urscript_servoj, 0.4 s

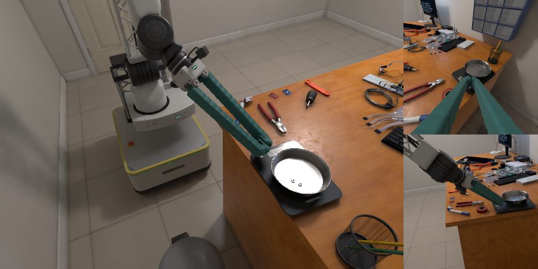R joints 0 8 129 89 29 63, 833 198 70, 59 48 -65, 63 -77 0, 0. Torso joints 102. Camera 1208 -109 589, -67 23 -71, 39 92 -7
servoj([-0.0002, 0.1392, 2.2507, 1.5537, 0.5035, 1.1046])
rq_move(255)
set_torso([0.102])

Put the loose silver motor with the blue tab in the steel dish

servoj([-0.0002, 0.1356, 2.2462, 1.5402, 0.5042, 1.1201])
rq_move(254)
